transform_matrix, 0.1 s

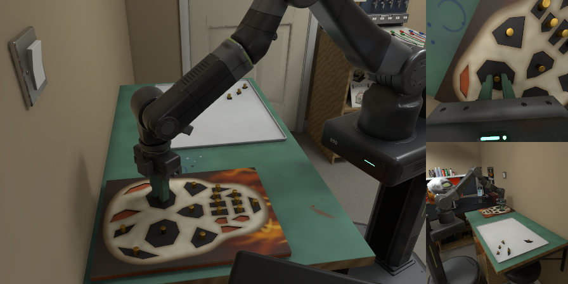R 698 -102 32, 0 0 -100, -32 95 0, 17. Base. Camera 911 547 571, -41 -75 -51, -88 48 0
matrix: -0.946 -0.324 -0.001 0.698 -0.324 0.946 0.000 -0.102 0.001 0.000 -1.000 0.032; gripper: 0.017
base: 0.000 0.000 0.000

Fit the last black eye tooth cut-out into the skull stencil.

matrix: -0.946 -0.324 0.000 0.695 -0.324 0.946 0.000 -0.104 0.000 0.000 -1.000 0.044
